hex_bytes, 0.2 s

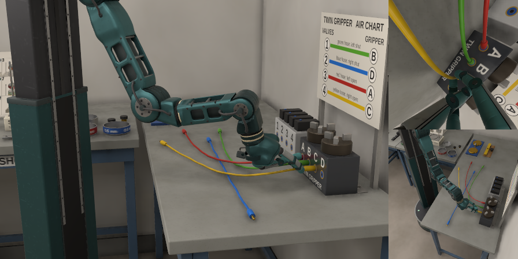R 268 472 1291, 79 56 25, 53 -83 18, 22, tips 0 35 135, 11 6 158, -9 5 159. Base. Camera 526, 0 27 96, 100 1 0

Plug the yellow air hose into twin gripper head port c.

800800800800800800CAA80080080085E83681A7A783481E7FD8007FA
